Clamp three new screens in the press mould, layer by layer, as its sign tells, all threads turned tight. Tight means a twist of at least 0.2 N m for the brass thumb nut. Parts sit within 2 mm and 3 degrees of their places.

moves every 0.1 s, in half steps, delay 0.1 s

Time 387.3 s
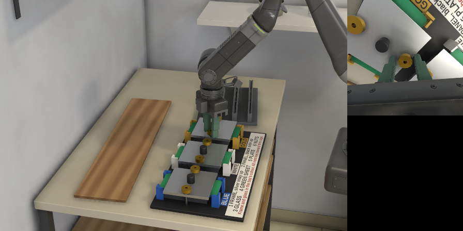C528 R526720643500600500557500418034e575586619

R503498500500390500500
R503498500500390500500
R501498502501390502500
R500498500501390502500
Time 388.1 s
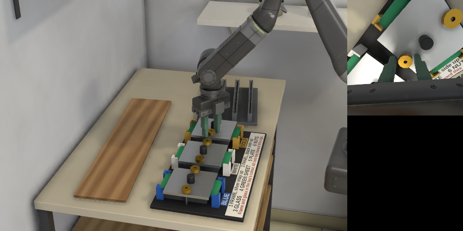C528 R526720643500600500576500565034e575586619

R502498499500436500500
hold
hold
hold
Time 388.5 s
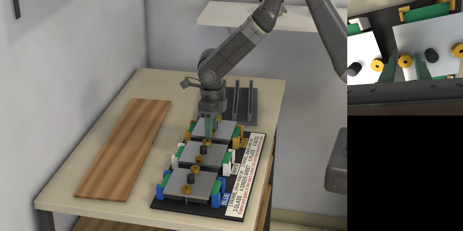C528 R526719643500600500537500593034e575586619

hold
hold
hold
R502500499500546500500
R502500499500592500500
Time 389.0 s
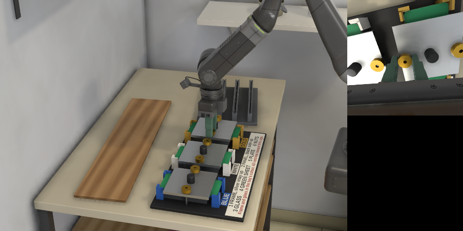C528 R526719643500600500541500591025e575586619

R502500499500608500500
R502500499500610500500
R502500499500610500500
R502500499500610500500
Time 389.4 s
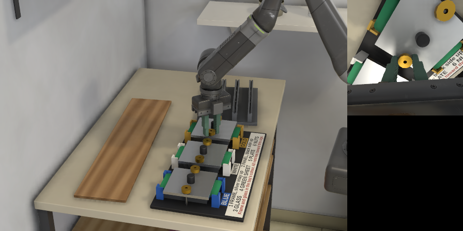C528 R526719643500600500594500533025e575586619

R502500499500610500500
R502500499500610500500
R502500499500610500500
R502500499500610500500
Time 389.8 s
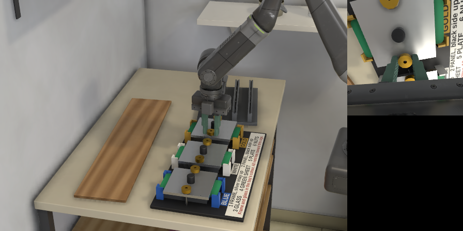C528 R526720643500600500588500453025e575586619

R502500499500610500500
R502500499500610500500
R502500499500610500500
R502500499500610500500
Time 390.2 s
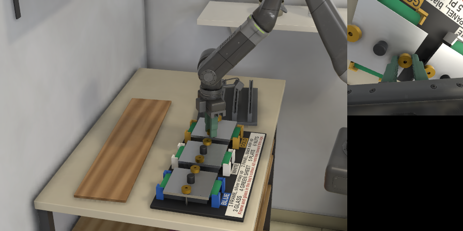C528 R526720643500600500524500403025e575586619

R502500499500610500500
R502500499500610500500
R502500499500610500500
R502500499500610500500
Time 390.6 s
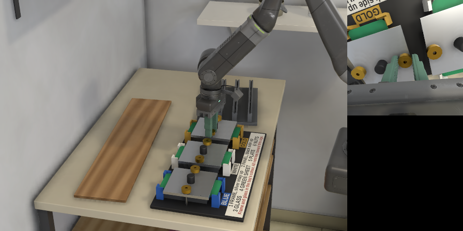C528 R526720643500600500445500417025e575586619

R502500499500610500500
R502500499500610500500
R502500499500610500500
R502500499500610500500
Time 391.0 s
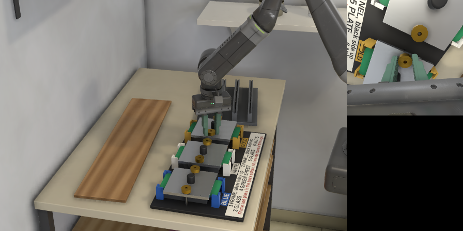C528 R526720643500600500401500485025e575586619

R502500499500610500500
R502500499500610500500
R502500499500610500500
R502500499500610500500
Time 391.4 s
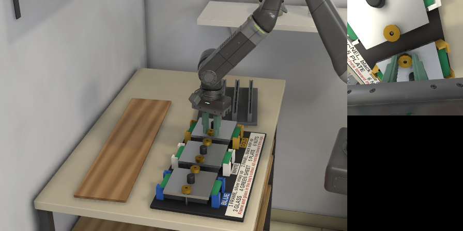C528 R526720643500600500422500563025e575586619

R502500499500610500500
R502500499500604500510
R502500499500566500508
R502500499500524500500
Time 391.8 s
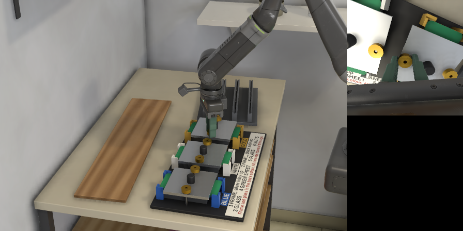C528 R526720643500600500488500599025e575586619

hold
hold
hold
R501498502
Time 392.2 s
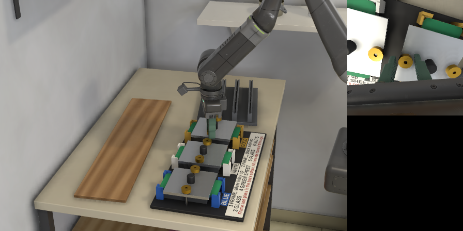C528 R526720643500600500492500600033e575586619

hold
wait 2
R503498500500454500500
R503498500500408500500
R502498499500392500500
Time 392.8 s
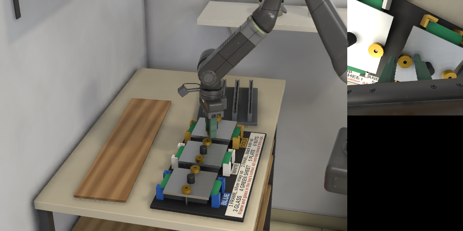C528 R526720643500600500469500595033e575586619

R502500499500390500500
R503500500500388500500
R503498500500390500500
R501498502500390500500
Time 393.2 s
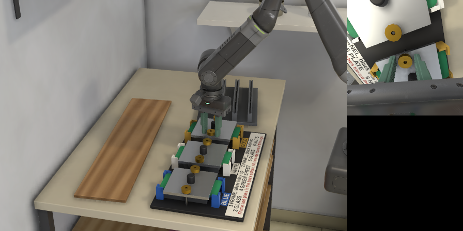C528 R526720643500600500409500541033e575586619

R500498500500390500500
R502500499500390500500
R502498499500390500500
R503498500500390500500
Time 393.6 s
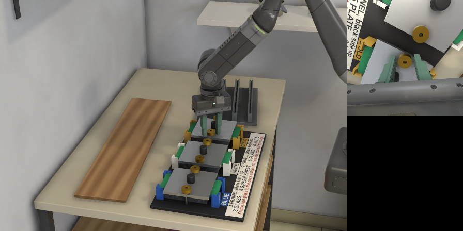C528 R526720643500600500408500460033e575586619

R503498500500390500500
R503500500500390500500
R500500500500390500500
R500500500500390500500
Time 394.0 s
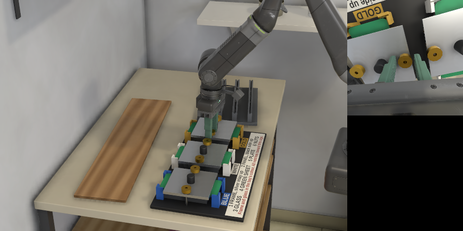C528 R526720643500600500468500405033e575586619

R503498500500390500500
R503498500500390500500
R503498500500390500500
R502498499500390500500
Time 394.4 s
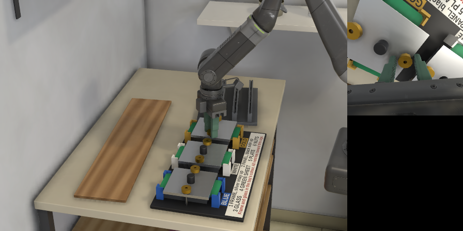C528 R526720643500600500548500412033e575586619

R502498499501390502500
R502498499501388502500
R503500500500388500500
R501500502500390500500
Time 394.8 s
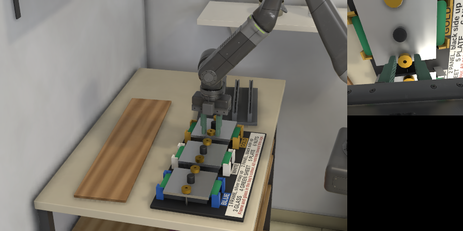C528 R526720643500600500597500478033e575586619

R501498502500390500500
R502498499500390500500
R502498499500390500500
R503500500500390500500
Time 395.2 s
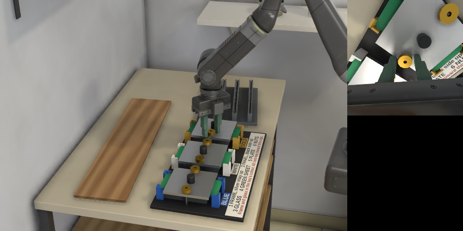C528 R526720643500600500582500557033e575586619

R503500500500398500466
R503498500500436500500
hold
R500498500
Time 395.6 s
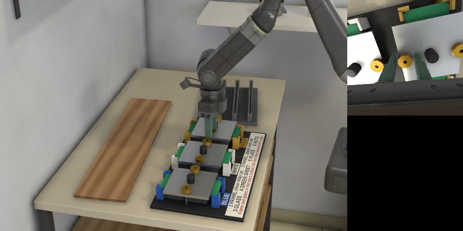C528 R526720643501600500536500593033e575586619

hold
hold
hold
hold
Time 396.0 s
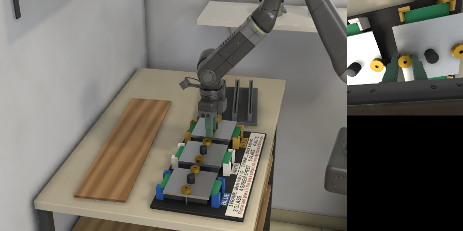C528 R526720643501600500536500593024e575586619

R502500499500546503500
R502500499501592502500
R502500499500610500500
R502500499500610500500
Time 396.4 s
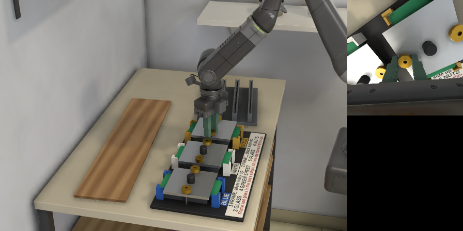C528 R526720643500600500573500569024e575586619

R502500499500610500500
R502500499500610500500
R502500499500610500500
R502500499500610500500
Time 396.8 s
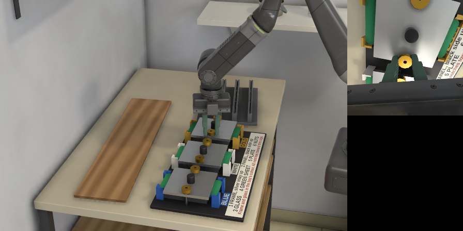C528 R526720643500600500600500492024e575586619

R502500499500610500500
R502500499500610500500
R502500499500610500500
R502500499500612500500
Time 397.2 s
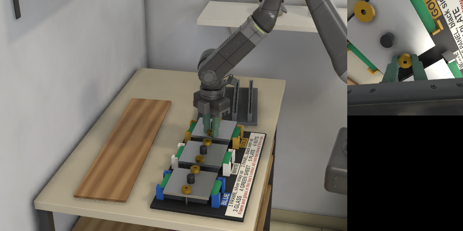C528 R526720643500600500562500421024e575586619

R500500500500612500500
R500500500500610500500
R500500500500610500500
R500500500500610500500
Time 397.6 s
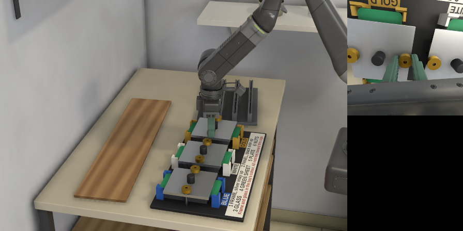C528 R526720643500600500483500401024e575586619

R500500500500610500500
R500500500500610500500
R500500500500610500500
R500500500500610500500
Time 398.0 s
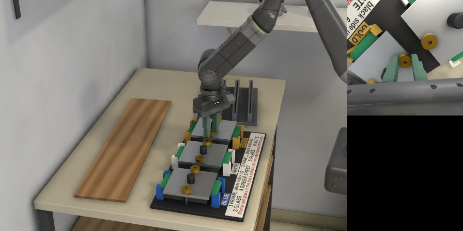C528 R526720643500600500416500446024e575586619

R500500500500610500500
R501500502500610500500
R501500502500610500500
R501500502500610500500
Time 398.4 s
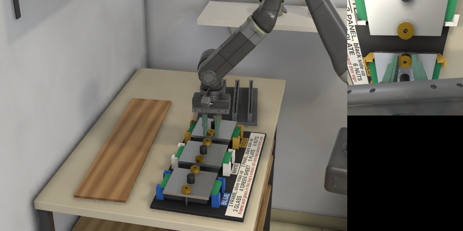C528 R526720643500600500403500526024e575586619

R503500500500610500500
R503500500500610500500
R503500500500610500500
R503500500500604500510
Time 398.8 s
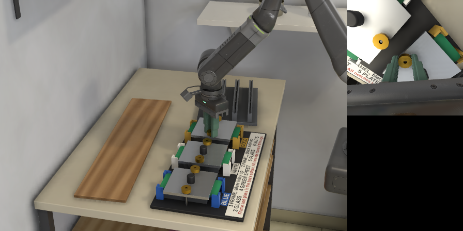C528 R526720643500600500454500589024e575586619

R503500500500566500500
R503500500500524500500
hold
hold
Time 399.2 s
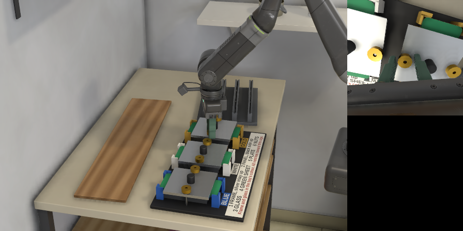C528 R526720643500600500493500600034e575586619

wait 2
R500498500500454500500
R500498500500408500500
R502498499500390500500
R503498500500390500500
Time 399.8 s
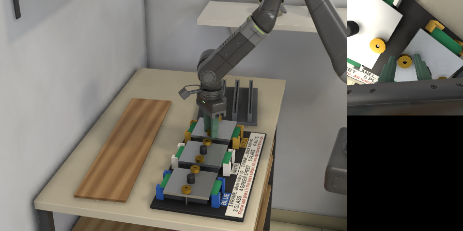C528 R526720643500600500451500587034e575586619

R503498500500390500500
R503500500500390500500
R502500499500390500500
R502498499500390500500
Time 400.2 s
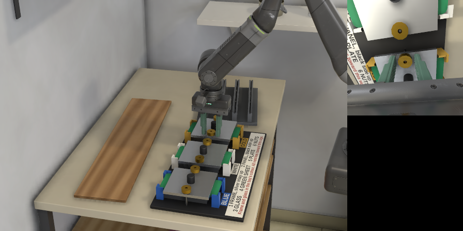C528 R526720643500600500402500522034e575586619

R500498500500390500500
R501498502500388500500
R503500500500388500500
R503500500500390500500
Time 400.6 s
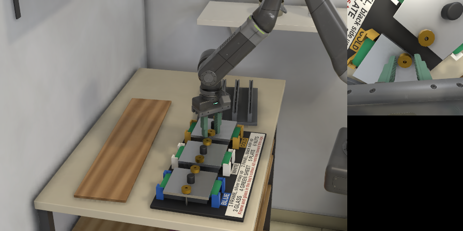C528 R526720643500600500419500442034e575586619

R502498499500390500500
R502498499500390500500
R503498500500390500500
R503500500500390500500
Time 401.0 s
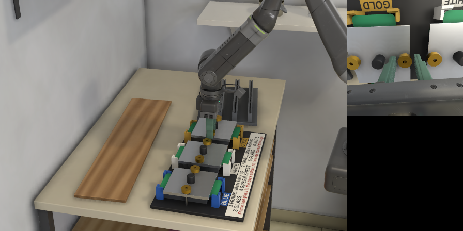C528 R526720643500600500488500401034e575586619

R500498500500390500500
R500498500500390500500
R503498500500390500500
R503500500500390500500
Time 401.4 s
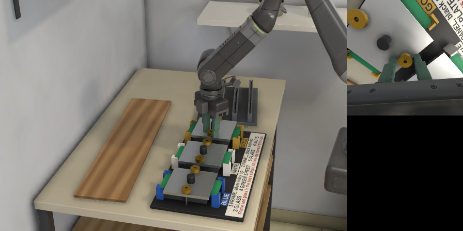C528 R526720643500600500565500424034e575586619

R503500500501390502500
R502498499501390502500
R502498499500390500500
R501498502500390500500
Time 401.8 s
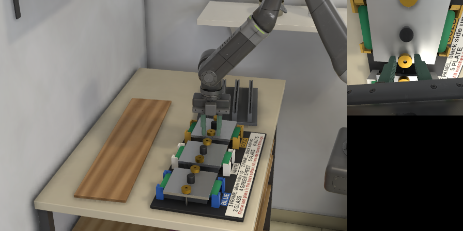C528 R526720643500600500600500498034e575586619

R501500502500390500500
R502498499500390500500
R502498499500390500500
R503498500500396500466
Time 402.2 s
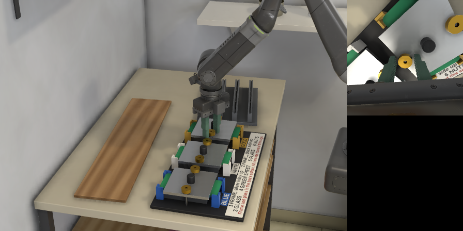C528 R526720643500600500569500572034e575586619

R503500500500436500500
hold
hold
hold
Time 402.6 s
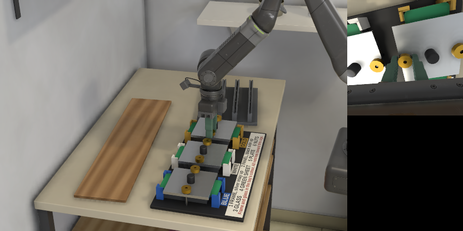C528 R526720643501600500537500593025e575586619

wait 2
R500498500500546500500
R500498500500592500500
R500498500500608500500
R500498500501610502500
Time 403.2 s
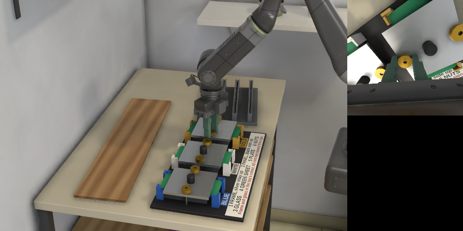C528 R526720643501600500573500568025e575586619

R500498500501610502500
R500498500500610500500
R500498500500610500500
R500498500500610500500
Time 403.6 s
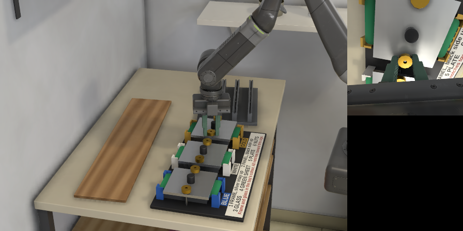C528 R526720643500600500600500492025e575586619

R503498500500610500500
R503498500500610500500
R503498500500610500500
R502498499500610500500
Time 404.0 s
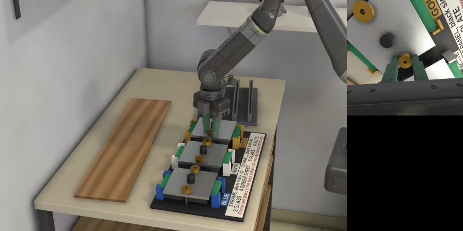C528 R526720643500600500561500421025e575586619

R502498499500610500500
R502498499500610500500
R503498500500610500500
R503498500500610500500
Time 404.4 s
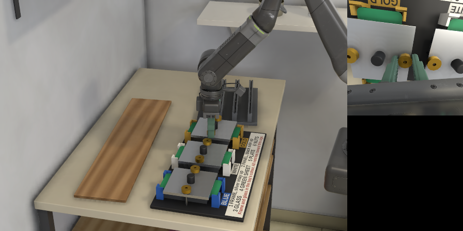C528 R526720643500600500483500401025e575586619

R503498500500610500500
R502498499500610500500
R502498499500610500500
R502498499500610500500
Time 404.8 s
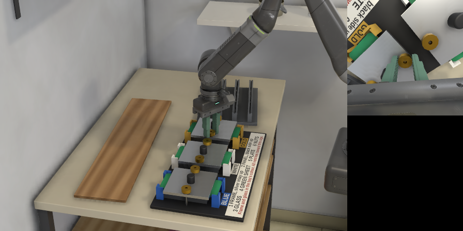C528 R526720643500600500416500446025e575586619

R502498499500610500500
R502498499500610500500
R502498499500610500500
R502498499500610500500
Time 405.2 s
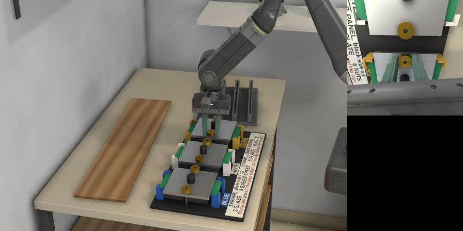C528 R526720643500600500403500526025e575586619

R502498499500610500500
R502498499500610500500
R502498499500610500500
R502498499500604500510
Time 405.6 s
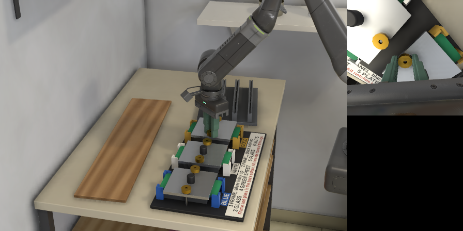C528 R526720643500600500454500589025e575586619

R502498499500566500508
hold
hold
R500498500500500500500
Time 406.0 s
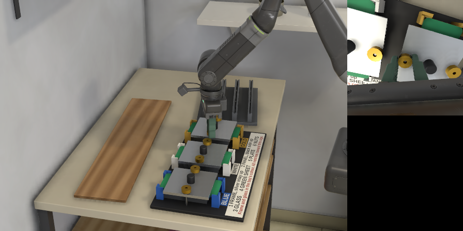C528 R526720643500600500492500600031e575586619

hold
hold
R503498500
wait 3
R503500500498454501500
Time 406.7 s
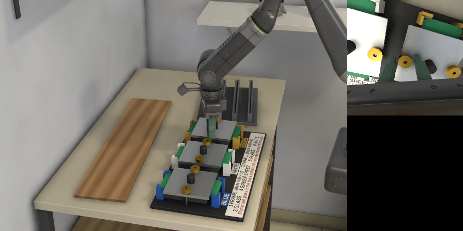C528 R526720643500600500492500600033e575586619

R503500500498408501500
R502498499500392500500
R502498499500390500500
R500498500500390500500
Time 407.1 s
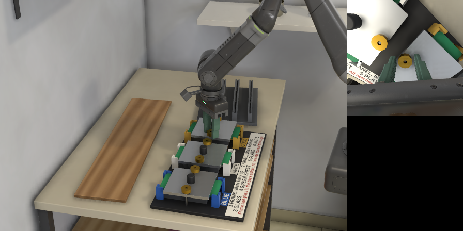C528 R526720643500600500441500581033e575586619

R501498502500390500500
R503500500500390500500
R503500500500390500500
R502498499500390500500
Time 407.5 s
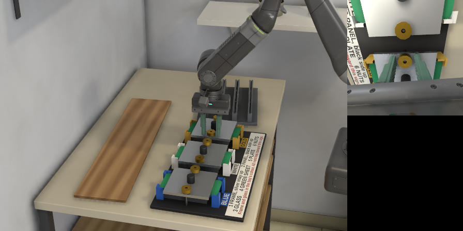C528 R526720643500600500401500511033e575586619

R502498499500390500500
R503498500500390500500
R501498502500390500500
R501498502500390500500
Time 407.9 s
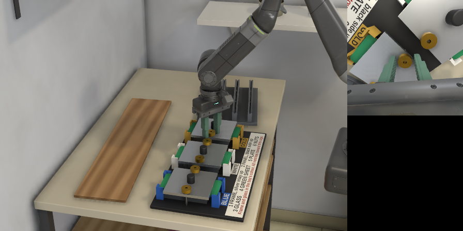C528 R526720643500600500425500434033e575586619

R502500499500390500500
R502500499500390500500
R502498499500388500500
R503498500500388500500
